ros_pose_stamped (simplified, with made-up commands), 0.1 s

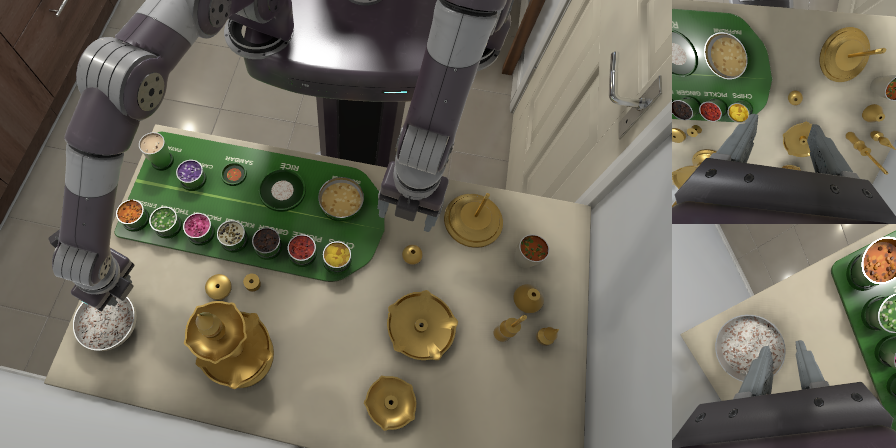R 520 -423 79, -7 -20 -98, -92 38 -1, 34. L 377 103 196, 0 1 -100, 25 97 1, 70. Base. Camera 754 23 1007, -40 -5 -92, -9 100 -1
right_pose: {position: {x: 0.5204, y: -0.4231, z: 0.0785}, orientation: {x: 0.551, y: -0.828, z: 0.062, w: 0.084}}
right_gripper: {position: 0.0337}
left_pose: {position: {x: 0.3767, y: 0.1026, z: 0.1957}, orientation: {x: -0.128, y: -0.992, z: -0.003, w: 0.001}}
left_gripper: {position: 0.0702}
base: {forward: 0.0000, left: 0.0000, turn_left: 0.000}

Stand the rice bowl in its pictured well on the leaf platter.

right_pose: {position: {x: 0.5201, y: -0.4233, z: 0.0712}, orientation: {x: 0.551, y: -0.828, z: 0.062, w: 0.084}}
left_pose: {position: {x: 0.3769, y: 0.1026, z: 0.1956}, orientation: {x: -0.128, y: -0.992, z: -0.003, w: 0.001}}
